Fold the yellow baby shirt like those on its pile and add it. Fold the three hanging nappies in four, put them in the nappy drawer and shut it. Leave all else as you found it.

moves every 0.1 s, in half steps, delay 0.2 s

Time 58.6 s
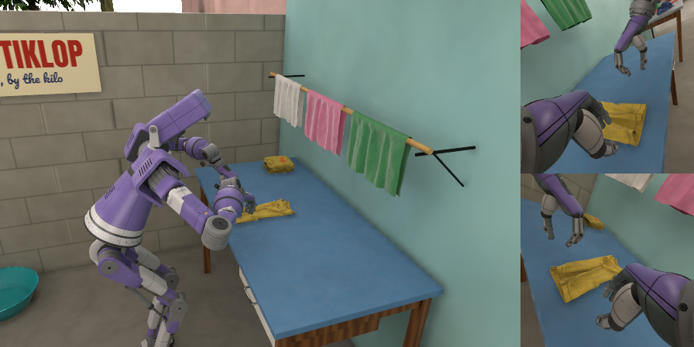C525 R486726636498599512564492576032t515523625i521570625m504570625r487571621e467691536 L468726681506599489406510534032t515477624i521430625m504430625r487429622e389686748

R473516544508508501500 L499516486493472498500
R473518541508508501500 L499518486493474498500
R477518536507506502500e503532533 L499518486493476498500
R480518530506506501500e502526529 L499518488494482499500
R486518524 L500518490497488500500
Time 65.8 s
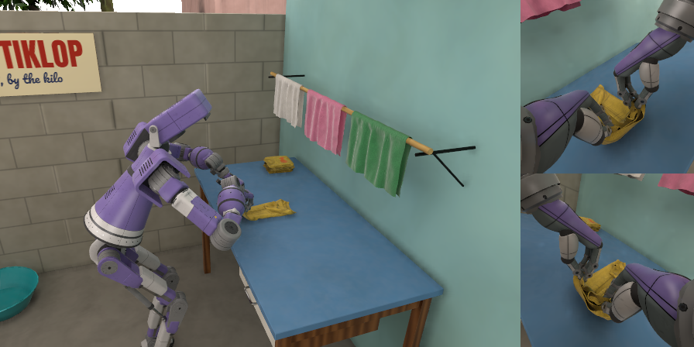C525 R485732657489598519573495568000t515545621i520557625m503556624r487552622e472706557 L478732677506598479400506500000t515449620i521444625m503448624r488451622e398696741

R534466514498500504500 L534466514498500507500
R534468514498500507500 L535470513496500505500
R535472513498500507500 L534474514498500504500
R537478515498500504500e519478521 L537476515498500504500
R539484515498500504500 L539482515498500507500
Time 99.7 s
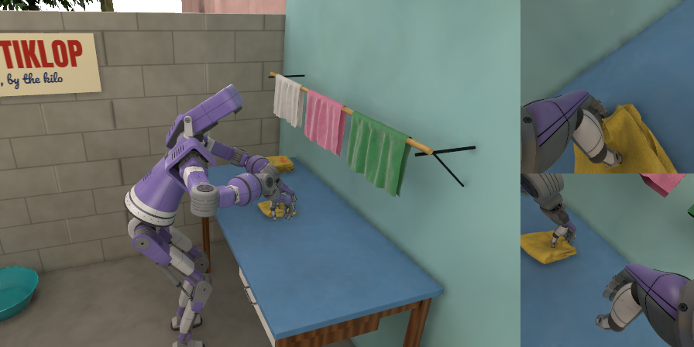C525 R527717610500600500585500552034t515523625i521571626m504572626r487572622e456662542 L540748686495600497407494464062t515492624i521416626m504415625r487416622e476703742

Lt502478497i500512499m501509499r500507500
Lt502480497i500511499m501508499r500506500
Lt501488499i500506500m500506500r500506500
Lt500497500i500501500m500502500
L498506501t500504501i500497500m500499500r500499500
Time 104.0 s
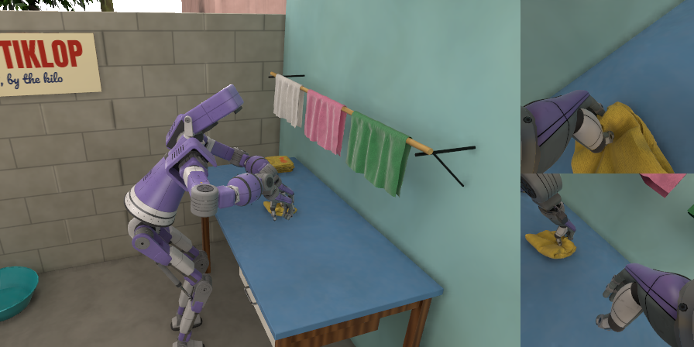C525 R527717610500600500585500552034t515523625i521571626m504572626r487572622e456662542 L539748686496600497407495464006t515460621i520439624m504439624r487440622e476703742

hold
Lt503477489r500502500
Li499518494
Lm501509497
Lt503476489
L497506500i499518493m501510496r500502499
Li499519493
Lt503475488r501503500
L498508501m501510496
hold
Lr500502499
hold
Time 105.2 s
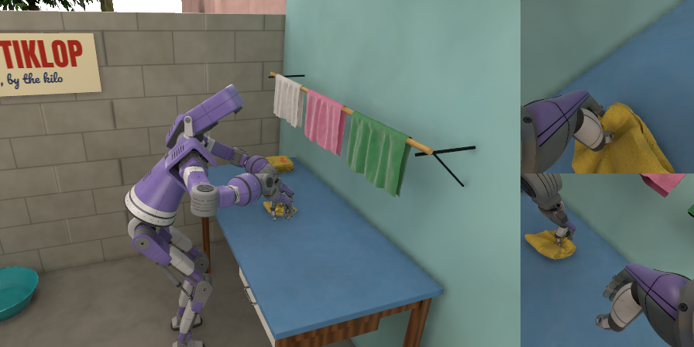C525 R527717610500600500585500552034t515523625i521571626m504572626r487572622e456662542 L539747686496600497407495464005t515460622i520439625m504440625r488444622e476703742

L497506500m500510496
L497504500
L497498500
L496492501502500499500
L494486499502500496500m501510496
L496478498502500496500
L497474500502500496500t503474488
L496472498504502495500i500520492
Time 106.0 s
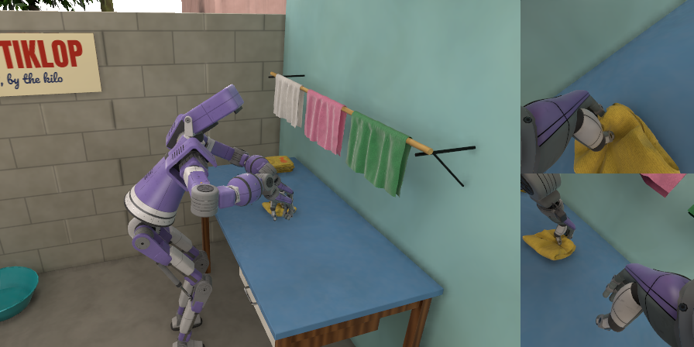C525 R527717610500600500585500552034t515523625i521571626m504572626r487572622e456662542 L538745686497600498407497464005t515460622i520439625m504441625r487445622e476702742

L496472498504500495500r500501500
L496472498502500496500t503474487m501511495
L496472498502500496500t503473487r500501500
L497474500504502495500
L497476500502502496500
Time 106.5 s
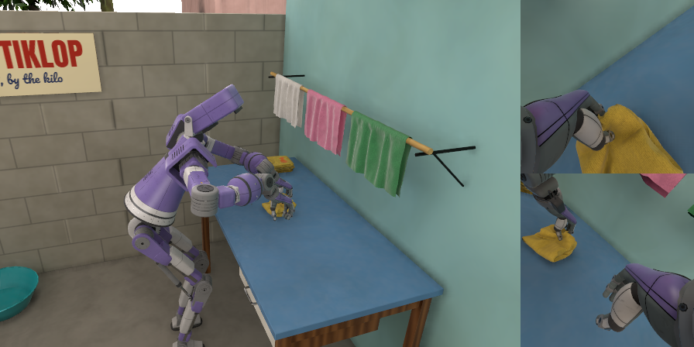C525 R527717610500600500585500552034t515523625i521571626m504572626r487572622e456662542 L538738686501600501406501465004t516460623i521439626m504441625r487446622e477701743

L497480500502500496500r500501500e505486504
L496484498
L499490498502500499500
L499494498
hold
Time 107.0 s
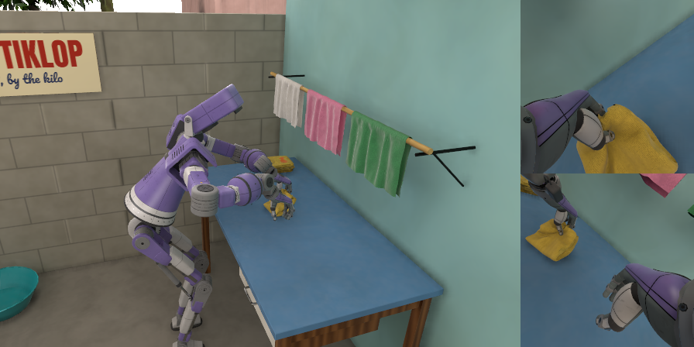C525 R527717610500600500585500552034t515523625i521571626m504572626r487572622e456662542 L537732685505600503406506465004t516459623i521439626m505441625r487447622e478698743

hold
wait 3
L500496500500500497500
L501488502
L501478502501502494500
L501470502502502493500
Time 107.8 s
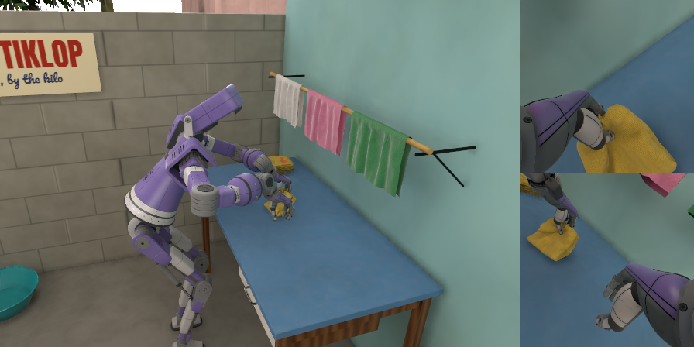C525 R527717610500600500585500552034t515523625i521571626m504572626r487572622e456662542 L537731685506600503406507465004t516459623i521439626m505441625r487447622e479697743

L502464503503502490500
L502460503504504489500
L504460505504504489500
L504460505503502488500
L504464505503502488500
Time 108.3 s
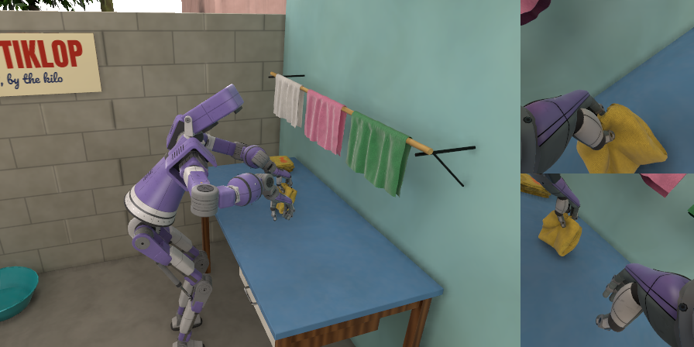C525 R527717610500600500585500552034t515523625i521571626m504572626r487572622e456662542 L538723686513599505406514468004t516459623i521439626m505441625r487447622e479695744

L504470505505502486500e503482510
L505474509505504486500
L505478514505504486500
L506480518505504484500
L509482521505506481500
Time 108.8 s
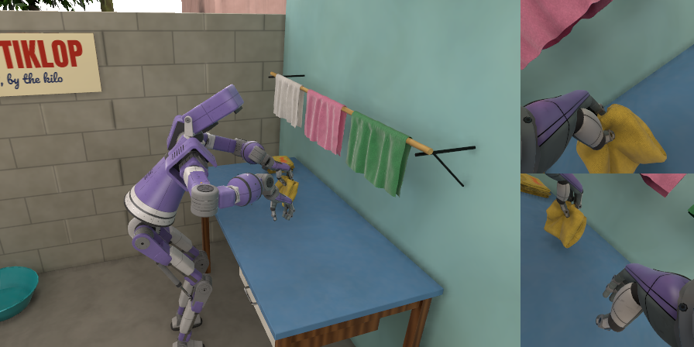C525 R527717610500600500585500552034t515523625i521571626m504572626r487572622e456662542 L539713688527596508408528471004t517459623i521439626m505441625r487447622e480690748

L509484528505506481500
L510484533505506481500
L510484535505506481500
L511486537505506481500
L511488540505506481500e469494539
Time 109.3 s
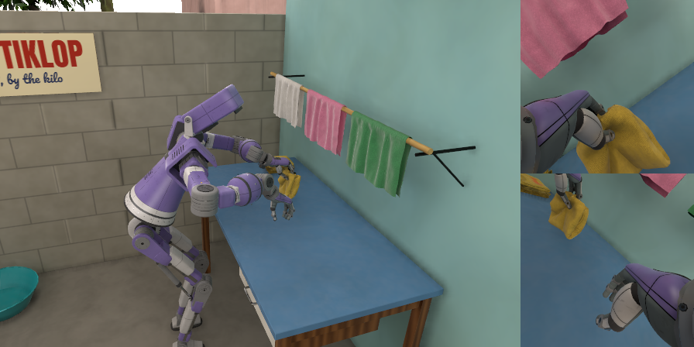C525 R527717610500600500585500552034t515523625i521571626m504572626r487572622e456662542 L542708694542590510413543477003t517459623i521439626m505441625r487447622e476689755

L509490541505504481500e468494540
L509492541504502482500e468496534
L508496539503502485500
L508496539503502488500
L505498539503500488500
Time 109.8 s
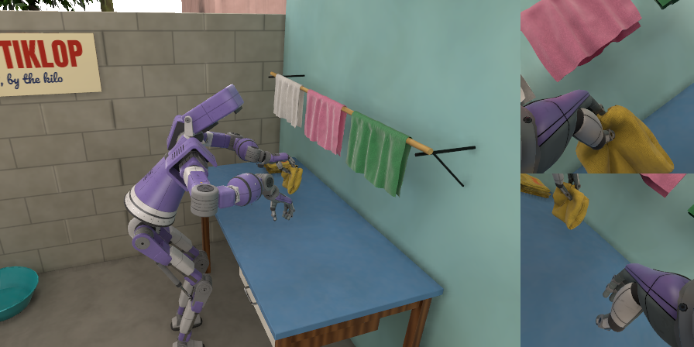C525 R527717610500600500585500552034t515523625i521571626m504572626r487572622e456662542 L545705705557581512421559483003t517458623i521439626m505441625r487447622e468688764

L505496542503500488500
L504498545501500489500
L503498546503500490500e468492527
L503498546503500490500e468490524
L501496547503500490500e466494524
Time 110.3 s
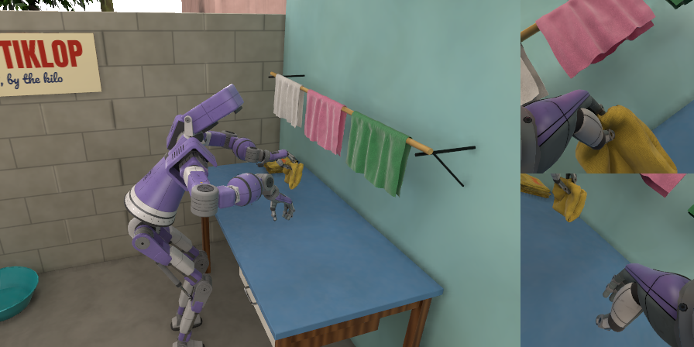C525 R527717610500600500585500552034t515523625i521571626m504572626r487572622e456662542 L548704717567573514428568485003t517458623i521439626m505441625r487447622e457688773

L501498550501498492500i499520492e464494523
L501498550501498492500e464494523
L499498551501500492500e463492521
L498500552501500492500
L498498552501500492500
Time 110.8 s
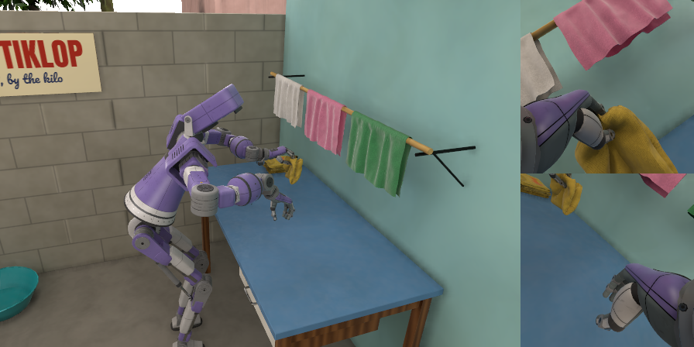C525 R527717610500600500585500552034t515523625i521571626m504572626r487572622e456661542 L548703729572568515434574486003t517458623i523440626m505441625r487447622e450686778

L498498552502500493500
L498500552502500493500
L496500554501498492500
L496500554502498493500
L496500551501500494500e471484512
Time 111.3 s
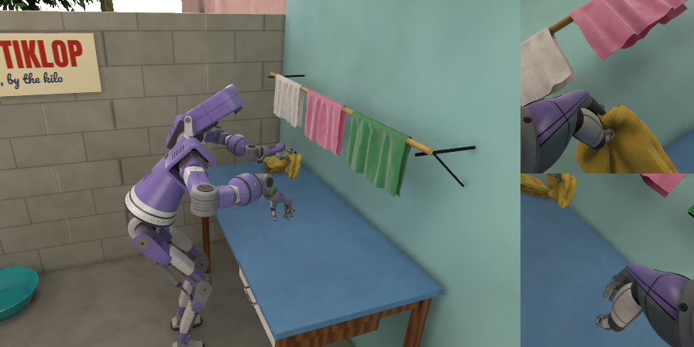C525 R527717610500600500585500552034t515523625i521571626m504572626r487572622e456662542 L548702745577562516440579487003t517458623i523440626m505441625r487447622e438684784

L496500551501500494500
L496500551
L495500549502498496500
L495500549
L495500552500498497500
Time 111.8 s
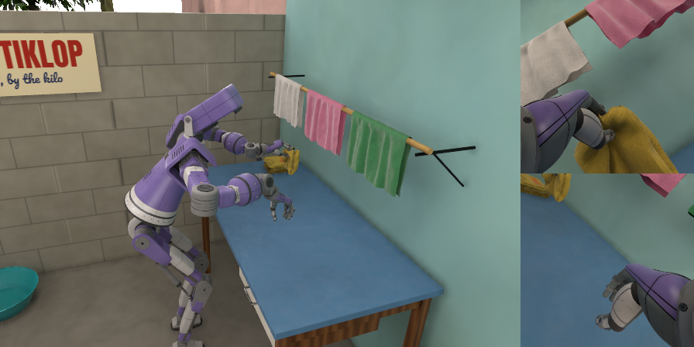C525 R527717610500600500585500552034t515523625i521571626m504572626r487572622e456661542 L547702758580558517443581487003t517458623i523440626m505441625r487447622e432682786

L494498555502498496500
L492500559502498496500
L491502560500498497500
L491500560500498497500
L491500560500498497500
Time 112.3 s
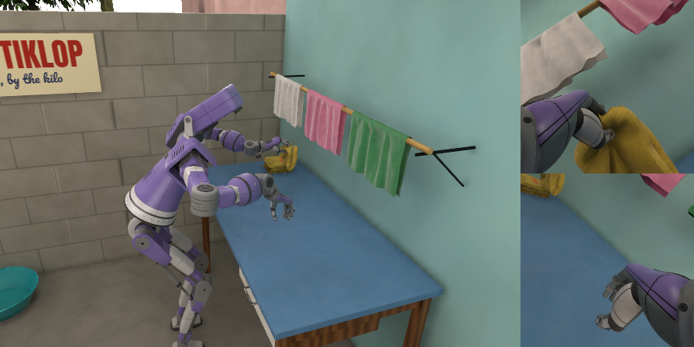C525 R527717610500600500585500552034t515523625i521571626m504572626r487572622e456662542 L546702773581555520446583488003t517458623i523440626m505441625r487447622e425680788

L490500563500496497500
L490502563500496497500i497520492e485486504
L490500563502496496500
L489498561
L488500560500498497500
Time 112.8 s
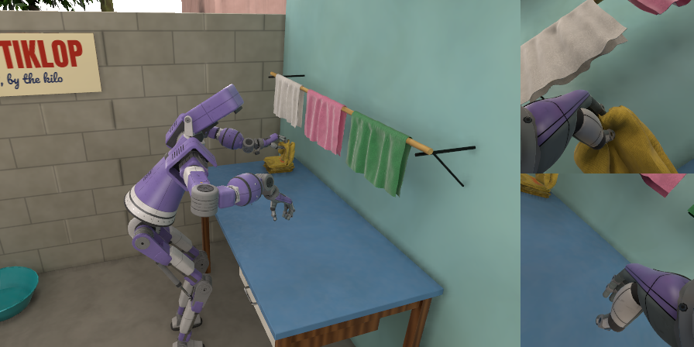C525 R527717610500600500585500552034t515523625i521571626m504572626r487572622e456662542 L543702791582553522449585486002t517458623i522440626m505441625r487447622e420677789

L490500559500496497500
L492502555
L491500550500496497500
L491500547
L493500540
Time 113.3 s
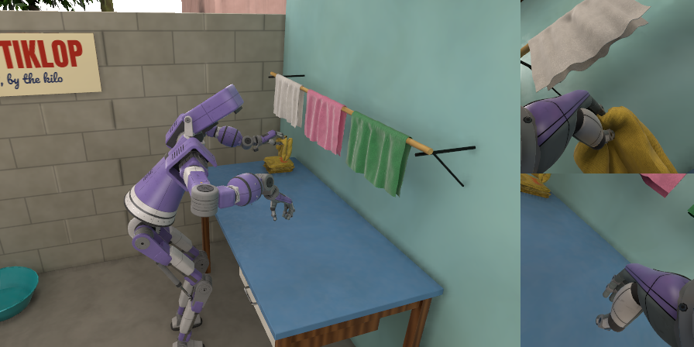C525 R527717610500600500585500552034t515523625i521571626m504572626r487572622e456662542 L541702805582551524451586486002t517458623i521440626m505441625r487447622e418677789

L493500536502498499500
L493500530
L496500524500498500500
L498500517
L499498511
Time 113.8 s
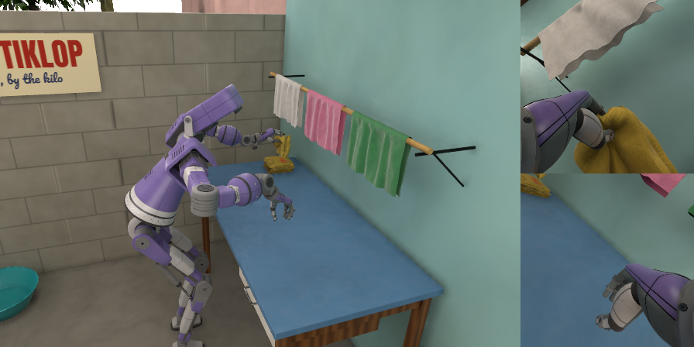C525 R527717610500600500585500552034t515523625i521571626m504572626r487572622e456662542 L539702816583550526452587485002t517458623i521440626m505441625r487447622e418677789

hold
hold
L500500500
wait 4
L506502501
L510502503500498497500
L518502504
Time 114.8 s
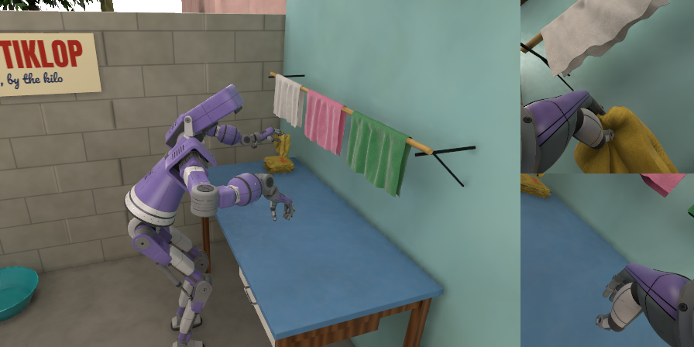C525 R527717610500600500585500552034t515523625i521571626m504572626r487572622e456662542 L539702819582550526452586485002t517458623i521440626m505441625r487447622e418677789

L525504506500498500500
L529506508500496500500
L530508507500496500500
L530508507500496500500
L528508506
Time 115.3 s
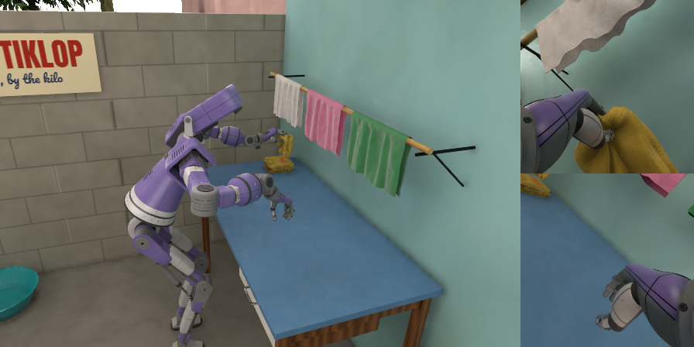C525 R527717610500600500585500552034t515523625i521571626m504572626r487572622e456662542 L545704820582549528453587484002t517458623i521440626m505441625r487447622e425681788

L522510506500498500500
L516510505e521506494
L510510503e515500496
L504512502
L503516500
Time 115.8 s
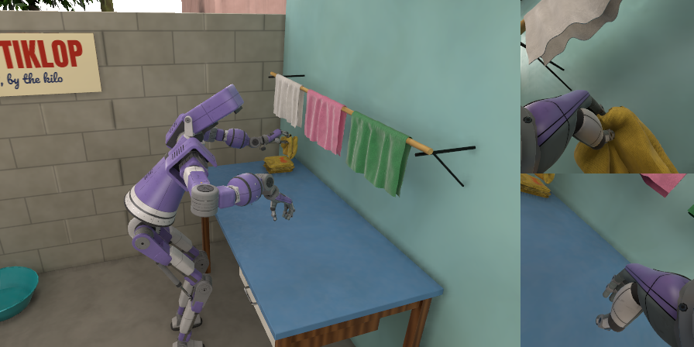C525 R527717610500600500585500552034t515523625i521571626m504572626r487572622e456662542 L551706822582550529453587483002t516458623i521440626m505441625r487447622e432684786

L501520502
L501518502
L503518500
L503516500
L500514500
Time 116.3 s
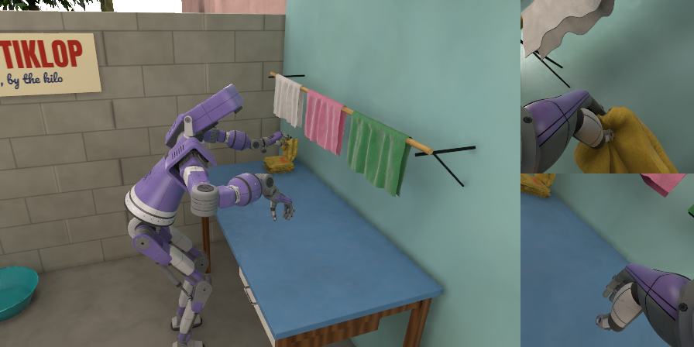C525 R527717610500600500585500552034t515523625i521571626m504572626r487572622e456661542 L552710822582550529453587483002t516458623i521440626m505441625r487447622e433685785

L497510500
L493508498
L489506496
L484504495
L480502493
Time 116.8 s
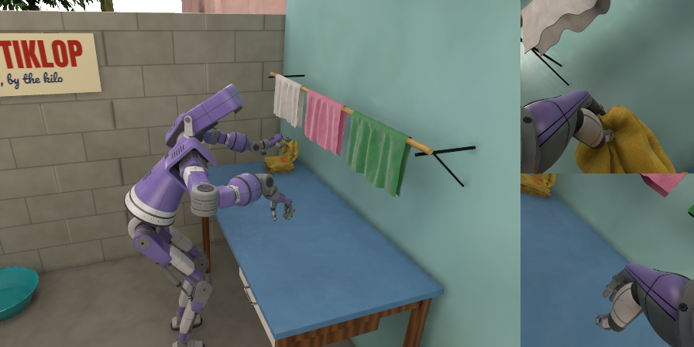C525 R527717610500600500585500552034t515523625i521571626m504572626r487572622e456661542 L551713822582550529453587483002t516458623i521440626m505441625r487447622e434686785

L477504493
L474504492
L475504491
L477504493
L478506492
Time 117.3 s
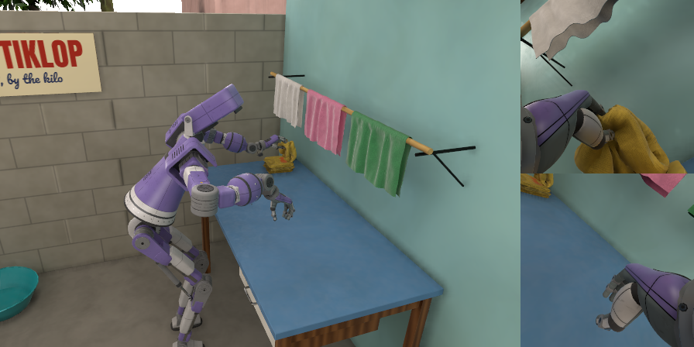C525 R527717610500600500585500552034t515523625i521571626m504572626r487572622e456661542 L545715820582550530453587483002t516458623i521440626m505441625r487447622e427685787

L480508493
L482510493
L481512495
L480514493
L482514493
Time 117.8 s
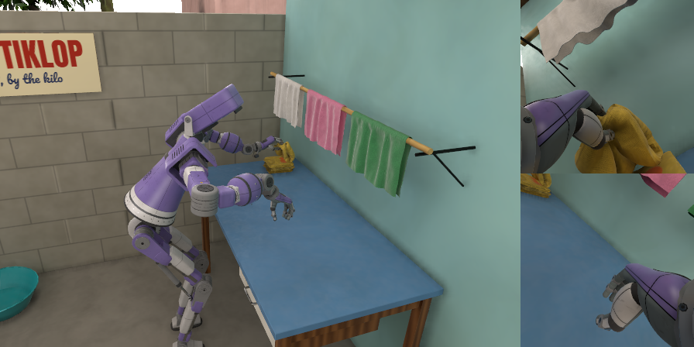C525 R527717610500600500585500552034t515523625i521571626m504572626r487572622e456661542 L539717818582550530453587483002t516458623i521440626m505441625r487447622e422684787

L482516493
L484516495
L486516495
L486516495
L489516496
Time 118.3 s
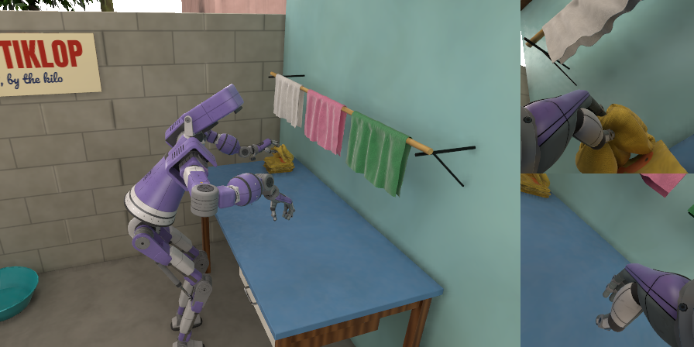C525 R527717610500600500585500552034t515523625i521571626m504572626r487572622e456661542 L535720817582550530453587483002t516458623i521440626m505441625r487447622e420683788

L489520496
L489520496
L490518497
L490516497
L493514498
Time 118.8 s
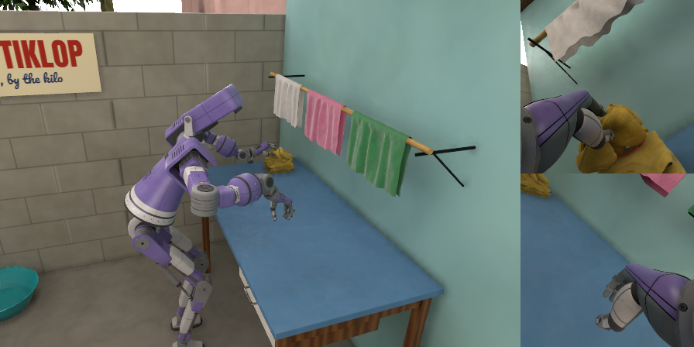C525 R527717610500600500585500552034t515523625i521571626m504572626r487572622e456661542 L531725815582550530454587483002t516458623i521440626m505441625r487447622e419685787

L496508498
hold
L500502500
hold
hold
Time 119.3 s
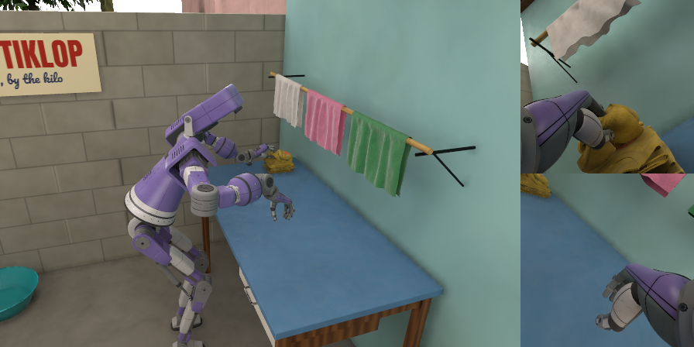C525 R527717610500600500585500552034t515523625i521571626m504572626r487572622e456661542 L530728815582550529453587483002t516458623i521440626m505441625r487447622e419685787

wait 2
L500498500t501486493i499511495m500504497r500494501
Lt499508500i500495499m499491500r500488500
Lt499524502i500484500m499484500r500477500
Lt499526502i501482500m500483500r500483499
Lt499519501m500489500r500488499
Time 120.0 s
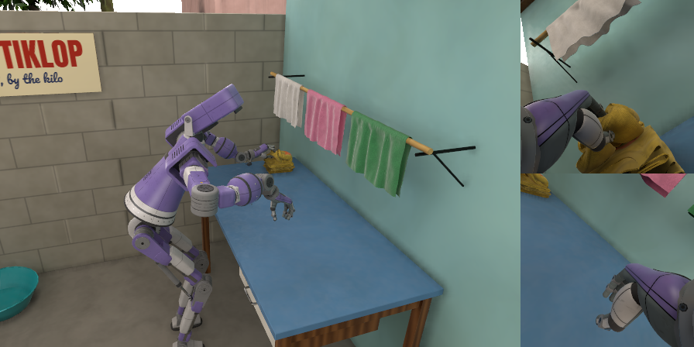C525 R527717610500600500585500552034t515523625i521571626m504572626r487572622e456661542 L530728815582550530453587483011t516462622i521437625m504436625r487438622e419685787

Lt500507500i500496500m500496500
Lt500501500r500498500
hold
hold
hold
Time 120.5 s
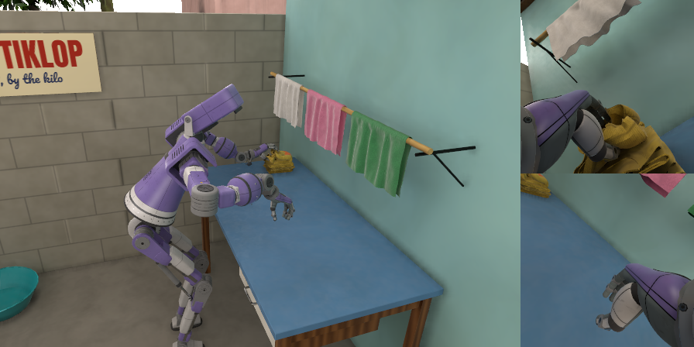C525 R527717610500600500585500552034t515523625i521571626m504572626r487572622e456661542 L530728815582550530454587483047t515484624i521422625m504422625r487422621e418685787

Lt500501500
L500498500
L500496500
L500494500
L500494500
L500496500
L498496501
L497494500
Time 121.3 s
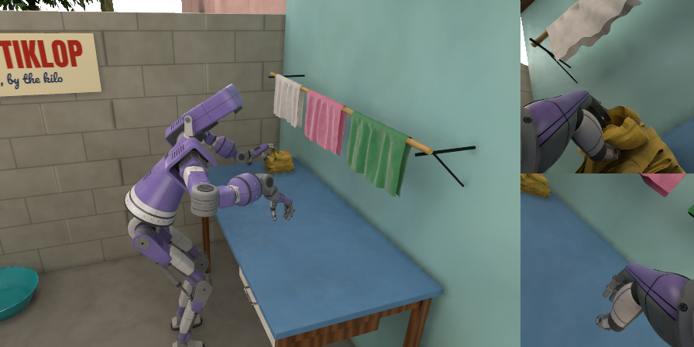C525 R527717610500600500585500552034t515523625i521571626m504572626r487572622e456661542 L530727815582550530453587483047t515485624i521422625m504422625r487422621e418685788

L499494498
L499494498
hold
L498496501
L498496501
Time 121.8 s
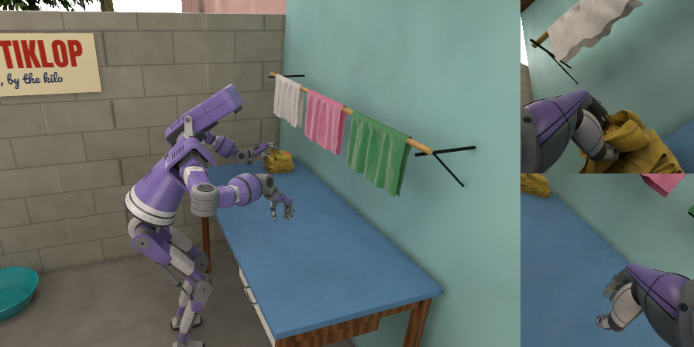C525 R527717610500600500585500552034t515523625i521571626m504572626r487572622e456661542 L530725815582550529453587483047t515485624i521422625m504422625r487422621e417684788

L497496500
hold
L499498498
L496500498
L493500498
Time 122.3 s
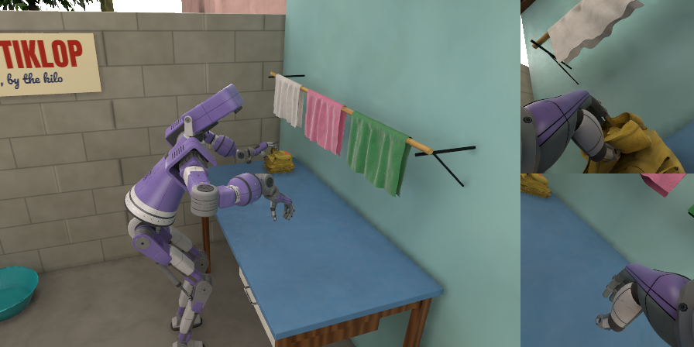C525 R527717610500600500585500552034t515523625i521571626m504572626r487572622e456661542 L529724815582550530453587483047t515485624i521422625m504422625r487422621e417683788

L490502497
L486502495
L481500495500500503500
L480500493
L477502493500500503500
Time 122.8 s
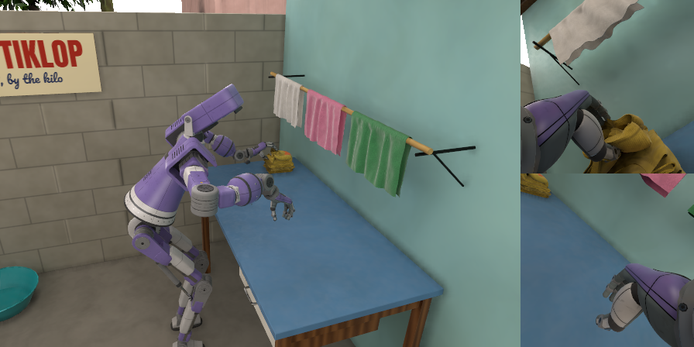C525 R527717610500600500585500552034t515523625i521571626m504572626r487572622e456661542 L527725814582550530453587483047t515485624i521422625m504422625r487422621e415682788

L473502491
L471502489498500504500
L471500489
L470500490498500504500
L470502490498500504500
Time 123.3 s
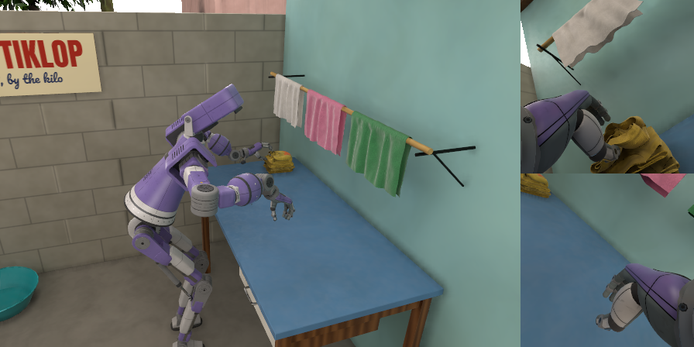C525 R527717610500600500585500552034t515523625i521571626m504572626r487572622e456661542 L519725812580552529451585482047t515485624i521422625m504422625r487422621e409676789

L470500490498500504500
L470502490498500504500
L473502491498500504500
L473500491499500506500
L473498491498500507500
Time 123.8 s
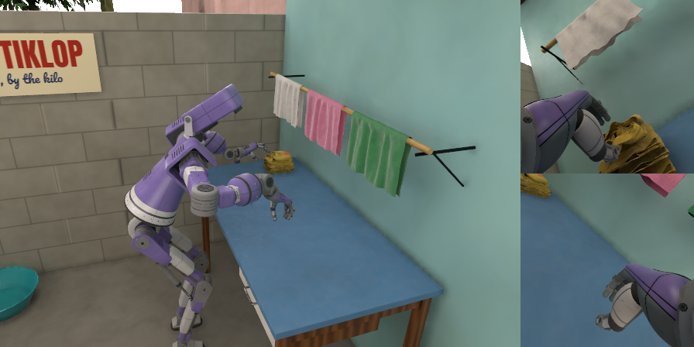C525 R527717610500600500585500552034t515523625i521571626m504572626r487572622e456661542 L511725809578556529448583480047t515485624i521422625m504422625r487422621e404671789

L470496490497500510500
L469492489495500514500
L467490487494500515500
L466488488493500518500e465456491
L466486488493500520500
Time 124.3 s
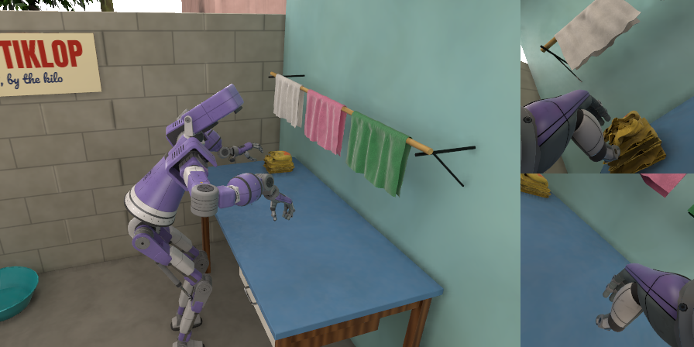C525 R527717610500600500585500552034t515523625i521571626m504572626r487572622e456661542 L503724806572564527440577478047t515485624i521422625m504422625r487422621e399661789

L466484488492502519500
L469488489492502519500
L474488492493500518500
L478490492495500516500
L485492494496500511500
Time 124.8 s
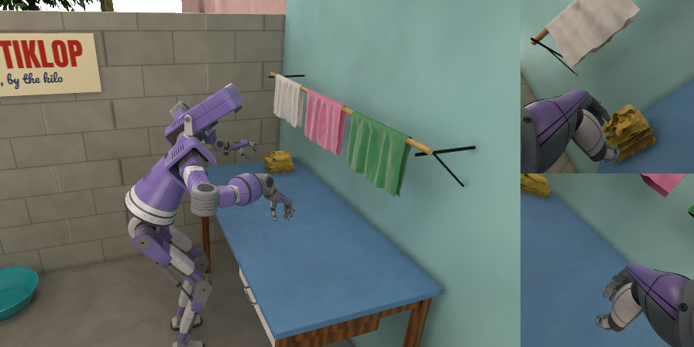C525 R527717610500600500585500552034t515523625i521571626m504572626r487572622e456661542 L493721803560577522428564474047t515485624i521422625m504422625r487422621e391650785

L489494496496500508500
hold
hold
hold
L502496503498502501500
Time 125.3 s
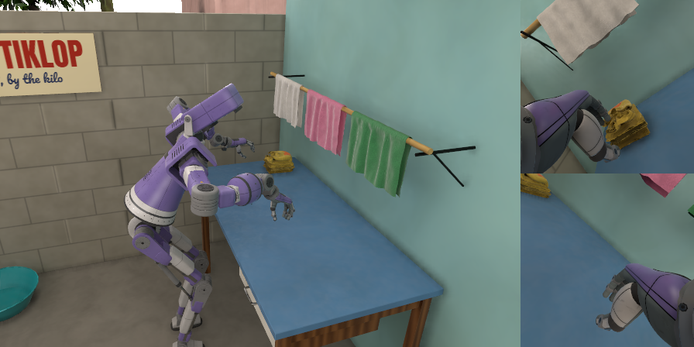C525 R527717610500600500585500552034t515523625i521571626m504572626r487572622e456661542 L490720802554582520423557472047t515485624i521422625m504422625r487422621e389646784

L503488508498502504500
L506480511498504507500
L508474514497506510500
L512468519496508511500
L514464522495508514500
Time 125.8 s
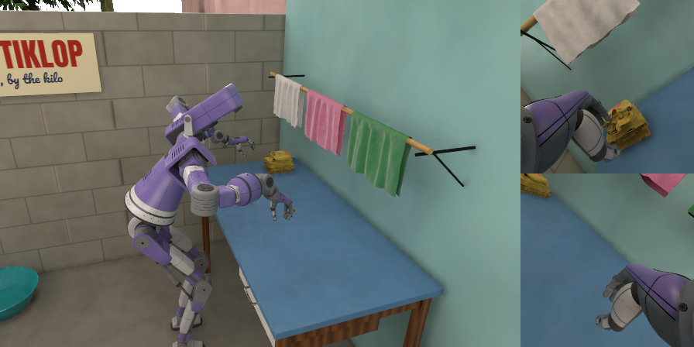C525 R527717610500600500585500552034t515523625i521571626m504572626r487572622e456661542 L491717803551584518420554473047t515485624i521422625m504422625r487422621e389645783

L518464524495510514500
L518468524495510514500
L517474525495510514500
L518480527495510514500
L522488528497510512500
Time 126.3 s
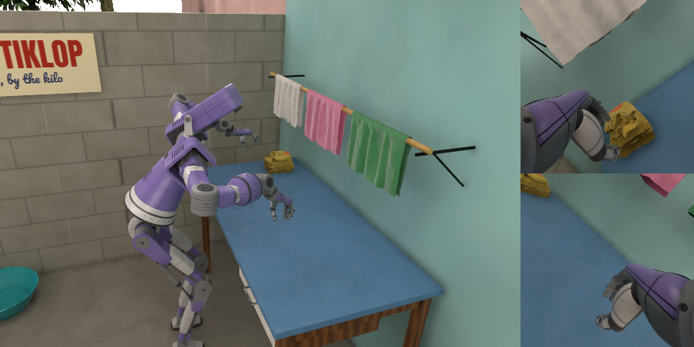C525 R527717610500600500586500552034t515523625i521571626m504572626r487572622e456661542 L495709809541591510412542478047t515485624i521422625m504422625r487422621e390640783

L526492533498512514500
L531494537498514514500e533538517
L531496537498514514500e539552521
L526498533499512511500
L521496527501510507500
